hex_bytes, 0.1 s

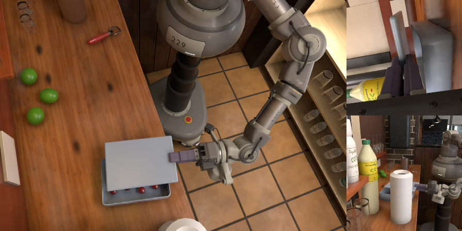R 90 754 188, -99 2 -14, 2 100 0, 8. Camera 834, 11 91 39, 99 -12 0

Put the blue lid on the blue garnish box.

7BD80E804800800800FFC
